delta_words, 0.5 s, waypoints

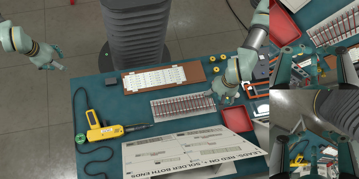R -333 844 470, 30 94 14, 88 -33 34, 54, tips 0 -35 146, 30 17 147, -30 17 147. L 320 890 339, 0 100 1, -98 0 -17, 13, tips 0 14 133, 13 -7 133, -13 -7 133. Base. Camera 951, -2 92 38, 100 2 0

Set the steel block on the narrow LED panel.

R right 181 down 26 near 30 tipnear 9 ccw 35 tipleft 6 open 1t500500500i500500500m500500500 L right 1 open 1t500501499i500500500m500500500 B500500500
